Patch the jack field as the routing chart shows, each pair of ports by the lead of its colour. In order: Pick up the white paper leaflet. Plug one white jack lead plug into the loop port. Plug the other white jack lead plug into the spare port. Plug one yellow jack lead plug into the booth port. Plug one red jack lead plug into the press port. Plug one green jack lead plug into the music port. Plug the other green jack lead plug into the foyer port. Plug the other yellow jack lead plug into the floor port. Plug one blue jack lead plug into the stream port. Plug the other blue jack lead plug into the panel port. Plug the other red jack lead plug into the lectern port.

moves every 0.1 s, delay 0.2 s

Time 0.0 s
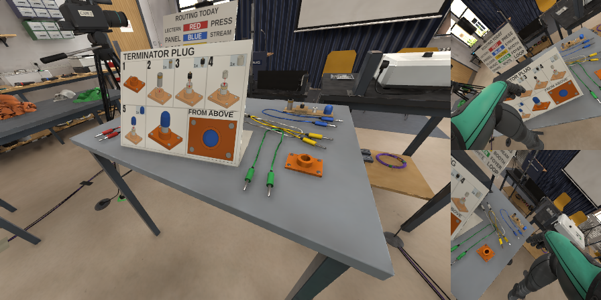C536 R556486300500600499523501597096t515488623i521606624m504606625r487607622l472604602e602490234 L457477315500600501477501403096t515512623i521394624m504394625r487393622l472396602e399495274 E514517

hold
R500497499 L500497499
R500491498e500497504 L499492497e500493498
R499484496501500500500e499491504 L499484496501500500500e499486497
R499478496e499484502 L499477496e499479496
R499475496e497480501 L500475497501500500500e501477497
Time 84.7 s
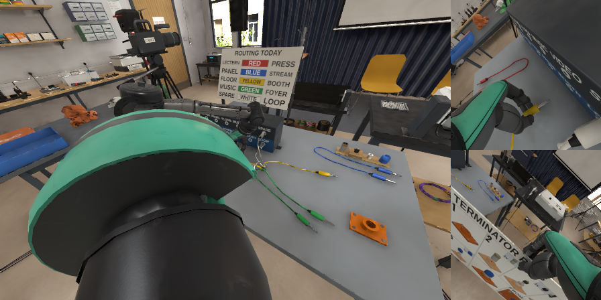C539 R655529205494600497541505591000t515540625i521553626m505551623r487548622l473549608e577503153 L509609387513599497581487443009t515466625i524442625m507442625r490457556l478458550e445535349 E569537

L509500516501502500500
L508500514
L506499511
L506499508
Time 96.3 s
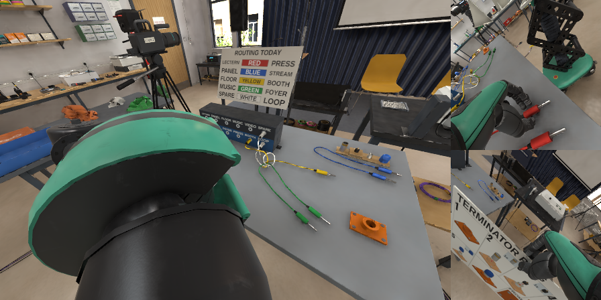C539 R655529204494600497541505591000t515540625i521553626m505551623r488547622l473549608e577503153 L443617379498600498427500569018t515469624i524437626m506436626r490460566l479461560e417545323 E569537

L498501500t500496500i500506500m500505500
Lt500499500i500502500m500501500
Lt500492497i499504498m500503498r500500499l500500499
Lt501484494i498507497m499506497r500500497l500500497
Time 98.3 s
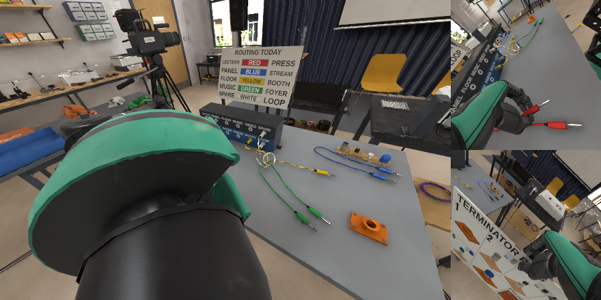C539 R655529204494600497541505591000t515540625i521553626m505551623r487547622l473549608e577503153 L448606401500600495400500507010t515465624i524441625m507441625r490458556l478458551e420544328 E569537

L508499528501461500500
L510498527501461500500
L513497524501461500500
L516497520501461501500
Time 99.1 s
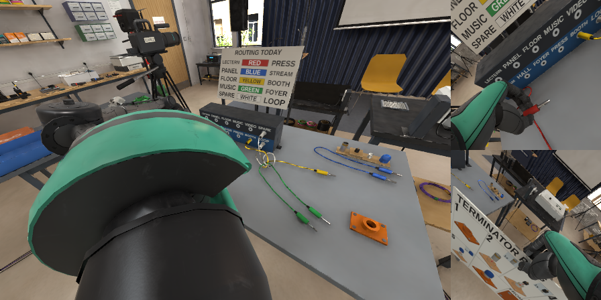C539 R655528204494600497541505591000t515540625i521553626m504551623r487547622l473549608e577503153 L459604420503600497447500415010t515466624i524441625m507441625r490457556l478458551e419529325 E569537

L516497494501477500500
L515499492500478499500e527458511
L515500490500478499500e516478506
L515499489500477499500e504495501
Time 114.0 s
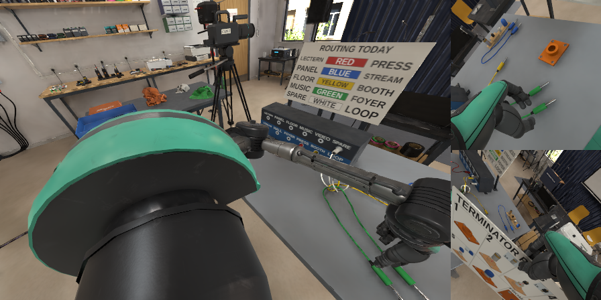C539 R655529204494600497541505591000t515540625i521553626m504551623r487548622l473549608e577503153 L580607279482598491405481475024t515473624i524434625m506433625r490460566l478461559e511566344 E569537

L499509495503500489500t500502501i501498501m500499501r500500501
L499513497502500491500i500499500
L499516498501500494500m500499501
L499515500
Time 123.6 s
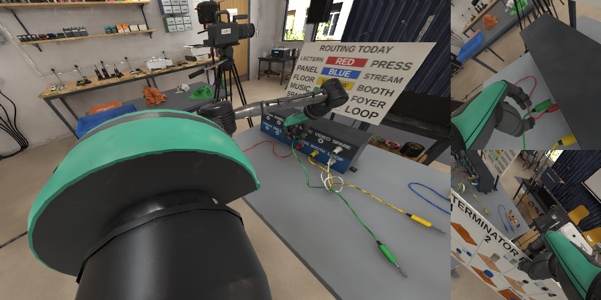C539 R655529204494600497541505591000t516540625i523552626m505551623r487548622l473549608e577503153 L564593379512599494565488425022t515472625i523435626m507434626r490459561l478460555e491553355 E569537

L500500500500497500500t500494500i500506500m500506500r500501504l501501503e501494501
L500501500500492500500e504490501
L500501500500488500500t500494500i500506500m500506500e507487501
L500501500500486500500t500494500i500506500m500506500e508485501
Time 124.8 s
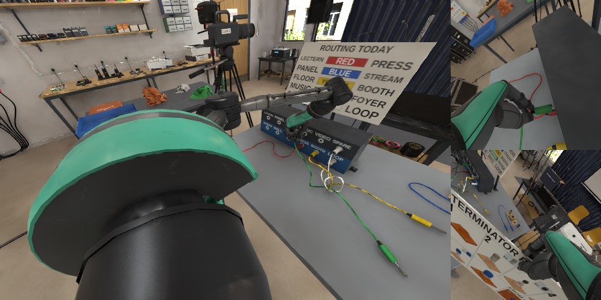C539 R655528204494600497541505591000t516540625i522552626m505551623r488548622l473549608e577503153 L565593380512599496579488439000t514462626i525447626m507448627r490460566l479461559e496547355 E569537

Ri497477488r501495497 L511499507t504475490i496515494m499512493
L513500508r500500497l501500497
L511500506r500500497
Lm498511494l501499498
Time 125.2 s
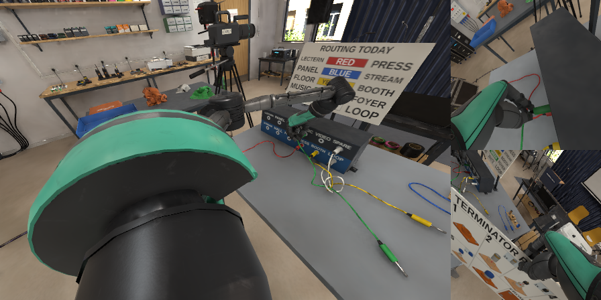C539 R655528205494600497541505591000t516540625i522553626m505551623r488548621l473549608e577503153 L568593382512599496579488440000t514461625i526448626m507449626r490460563l479461557e499547355 E569537

Lr500500497l500500498
Ll500500498
Lr499499497l500500498
L507500503r499500498
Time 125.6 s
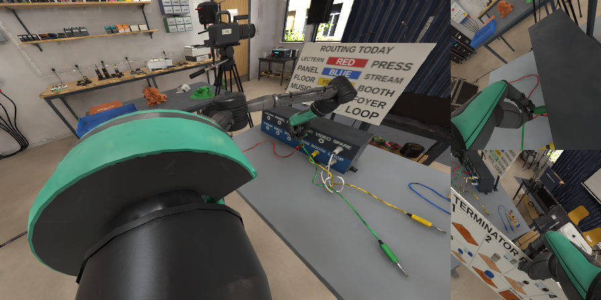C539 R655528204494600497541505591000t516540625i522553626m505551623r488548621l473549608e578503154 L569593382512599496579488440000t514461625i527448626m508449626r491460560l479460554e500547354 E569537

L503500501t503483494i495509497m498505497r500500501l500500501
L498499499t502500498i497497499m499493499l500500503
L497499498t501514499i497485499m499483499r500500505l500501506
L497499498t501517500i499485500m499482500
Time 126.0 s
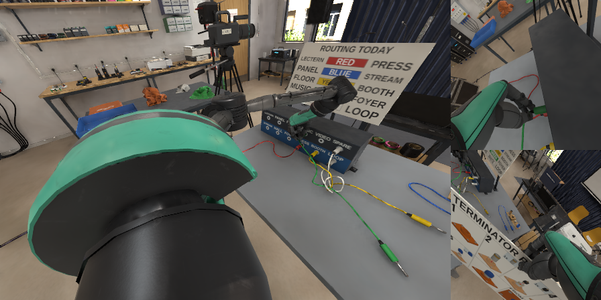C539 R655528204494600497541505591000t516540625i522553626m505551623r488548621l473549608e577503153 L568593382512599496579488440000t514460625i526447627m507449626r490460559l479460553e499547355 E569537

L497498498t500515500i499486499m499487500
Lt500506500i499495500m500496501r500500502l500500502
Lt500501499i499499499r500500502
L500500500t500499500m500501500r500500502
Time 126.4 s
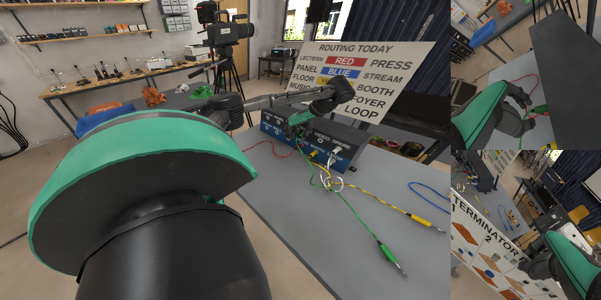C539 R655529204494600497541505591000t516540625i522553626m505551623r488548621l473549608e577503153 L566593381513599496579488439031t515476625i524431626m506430625r490460563l478461558e496547355 E569537

Lr500500502
hold
L499499499500500499500
Rt501533483r501496498 L495490497497501496500
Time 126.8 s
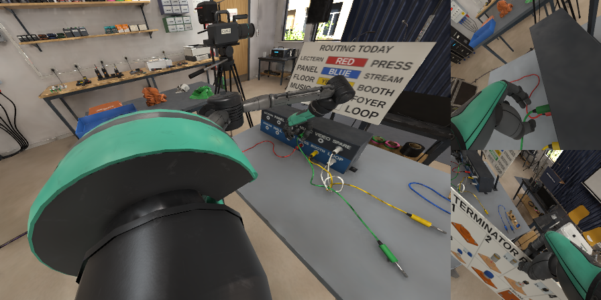C539 R655529204494600497541505591000t516540625i522553626m505551623r488548621l473549608e577503153 L566593381513599496579488439030t515476624i523431625m506431625r490460566l478461559e496547355 E569537

L490481493494503491500
L486481478490509488500
L483488461489517488500e455490505
L483497447490527491500e456488503
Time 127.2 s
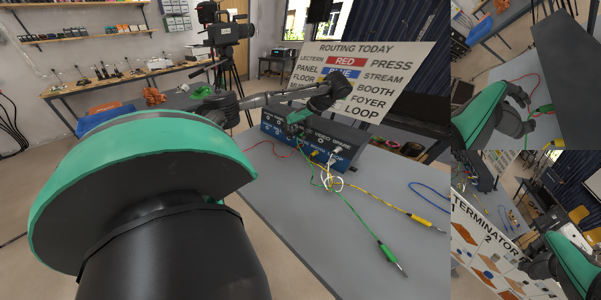C539 R655529204493600497541505591000t516540625i522553626m505551623r488548621l473549608e577503153 L564588379521597491575478438030t515476624i523431625m506431625r490460566l478461559e488545357 E569537

L484502440492536495500
L488508438495542499500
L493508440498545500500
L499509443500546501500
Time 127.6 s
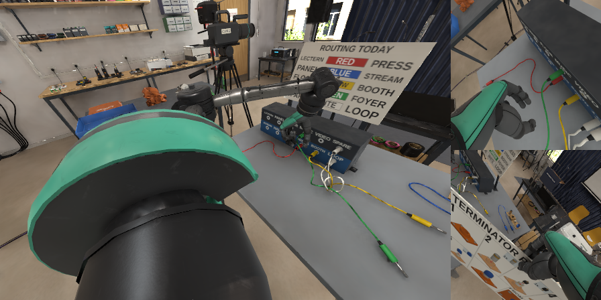C539 R655528204493600497541505591000t516540625i522553626m505551623r488548621l473549608e577503153 L558587357522593471543464417030t515476624i523431625m506431625r490460566l478461559e473541357 E569537

L504509445501546501500
L511509447502546500500
L518509448501545500500
L525509451501545499500
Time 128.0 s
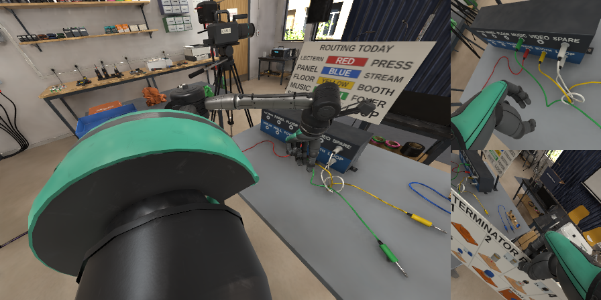C539 R655528204494600497541505591000t516540625i522553626m505551623r488548621l473549608e577503153 L557590333500594465485465407030t515476624i523431625m506431625r490460566l478461559e474543357 E569537

L531509453501545498500e538513496
L537510454502545497500e542512494
L542509455503543495500
L543509458505538491500
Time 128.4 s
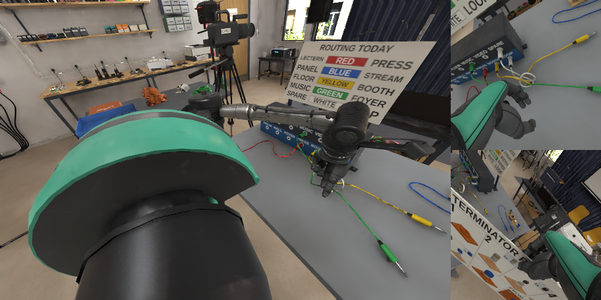C539 R655529204494600497541505591000t516540625i522553626m505551623r488548621l473549608e577503153 L567595314481595474432468434030t515476624i523431625m506431625r490460566l478461559e489548356 E569537

L540509462505532487500
L534510467505523485500
L527510473504516485500
L519510481502509486500
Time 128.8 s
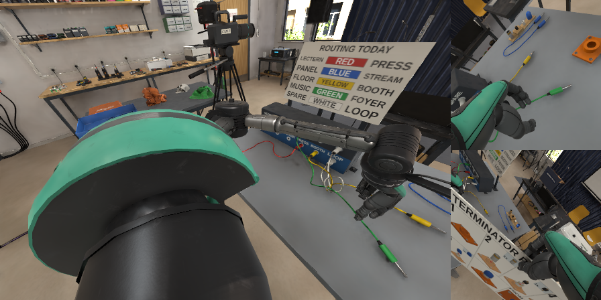C539 R655529204494600497541505591000t516540625i522553626m505551623r488548621l473549608e577503153 L584599298483598491405482475030t515476624i523431625m506431625r490460566l478461559e504554351 E569537

L511512488501505488500
L505509495500502492500
L501504499500500496500
hold
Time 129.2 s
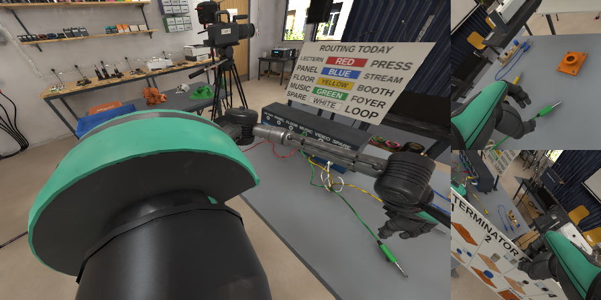C539 R655529204494600497541505591000t516540625i522553626m505551623r488548622l473549608e577503153 L592603290500600496401499487030t515476624i523431625m506431625r490460566l478461559e505558350 E569537

hold
hold
hold
hold
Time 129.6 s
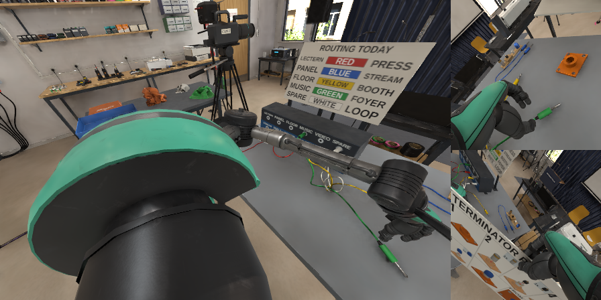C539 R655529204494600497541505591000t516540625i522553626m505551623r488548622l473549608e577503153 L592603290502600496401501486030t515476624i523431625m506431625r490460566l478461559e505558350 E569537

L501500501
hold
hold
hold
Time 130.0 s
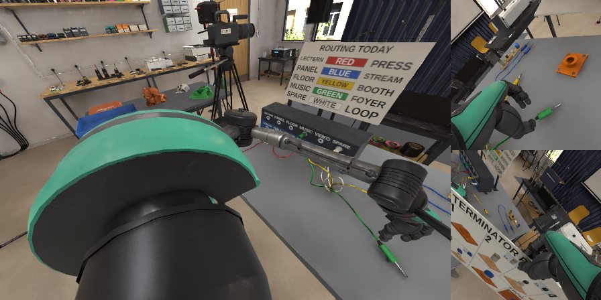C539 R655529204494600497541505591000t516540625i522553626m505551623r488548622l473549608e577503153 L592604291502600496401501486030t515476624i523431625m506431625r490460566l478461559e505558350 E569537

L499506497500499500500
L499513493500497500500t501494499i500502500m500502499r500500499e505504497
L499519492500496500500t500498500i500501500m500502500r500499500
L499520493500496500500t500496499
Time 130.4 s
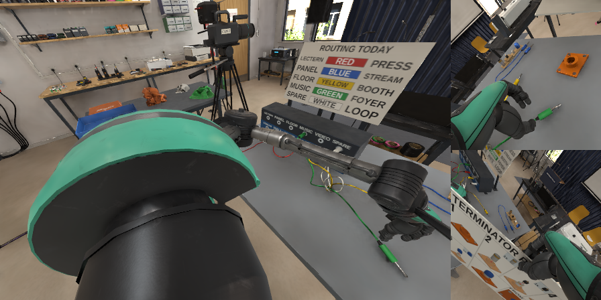C539 R655529204494600497541505591000t516540625i522553626m505551623r488548622l473549608e577503153 L592605290501600496401501485030t515476624i523431625m506431625r490460566l478461559e506559349 E569537

L499520495t501490498i500504499m500505499r500499498l501499498
L499517497t500499500i500501500m500501500r500501500l501500500
L499513499t500494499i500504500m500503499r500500499l500500499
L499509500t499506501i500499501m500498501r500500501l500500501
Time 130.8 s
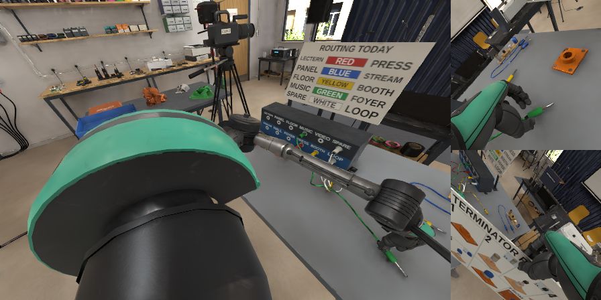C539 R655529204494600497541505591000t516540625i522553626m505551623r488548621l473549608e577503153 L592613287501600496402501481018t516467623i523434625m506435624r490459565l479461558e507562347 E569537

L500504500
L500501500
hold
Lm500498501
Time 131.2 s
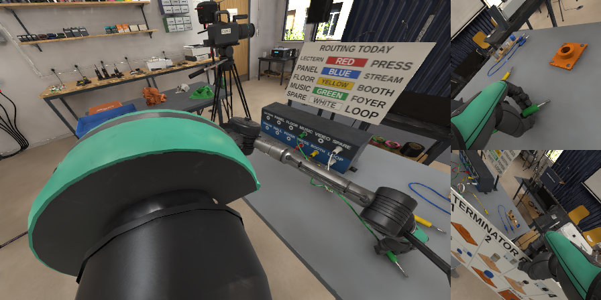C539 R655529204494600497541505591000t516540625i522553626m505551623r488548622l473549608e577503153 L592616287502600496402501481022t515472624i523435625m506435625r490459566l479461559e507563347 E569537

Li501498500
Lt500496500i501504500m500503500
L500500499
Li500505500m500504500
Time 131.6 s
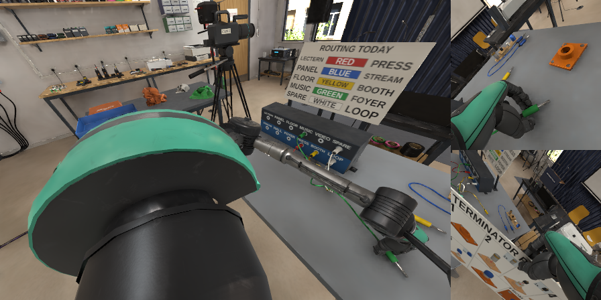C539 R655529204494600497541505591000t516540625i522553626m505551623r488548622l473549608e577503153 L592616287502600496402501481023t515472624i524434625m506435625r490459566l479461559e507563347 E569537

Rr500497498 Lt500497500i499505500m500504500
Lt500497501i499505500m500504501
Li500506500m500504501
Lt500501500i500501500m500505500
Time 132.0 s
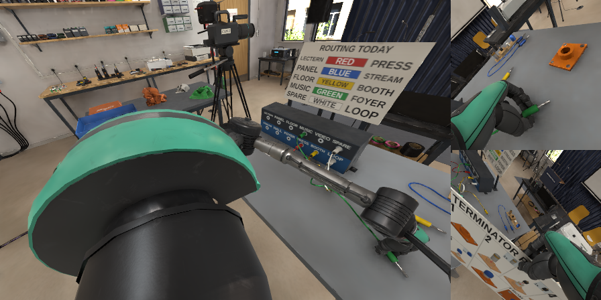C539 R655529204494600497541505591000t516540625i522553626m505551623r488549621l473549608e577503153 L592616287502600496402501481014t515468624i524439626m506440625r490459566l479461559e507563347 E569537

L499501499t501495498i499503499m500502499
Lt501486496i499506498m500504498r500500498l500500498
Lt502478493i498509497m500506497r500500497
Lt502478492i498510496m500507496l501500497
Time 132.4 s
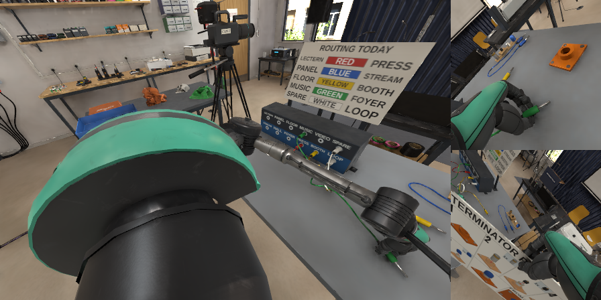C539 R655529204494600497541505591000t516540625i522552626m505551623r488549621l473549608e577503153 L592616287502600496402501481011t515468624i524442626m506442625r490459566l479461559e507564347 E569537

Li498511496m499509496r500500497
Lt502480493r500500497l501499498
L500498500500500501500l500500498
L500489500499499505500r500500497l500500498
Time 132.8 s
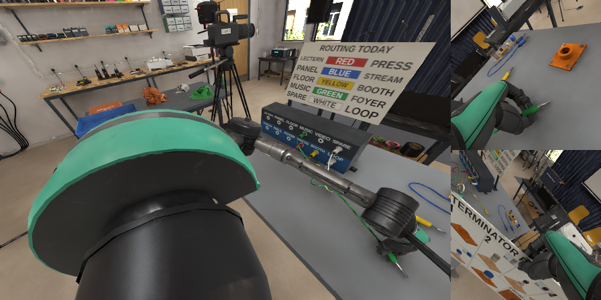C539 R655529204494600497541505591000t516540625i522552626m505551623r488549621l473549608e577503153 L592616287502600496402501481009t515466624i524442626m506442625r490459561l479461556e507564347 E569537

L502476501498499510500
L503460501497496514500r500499497l500499498e521480497
L502452504496491516500e523477496
L495450516496485515500e512477501
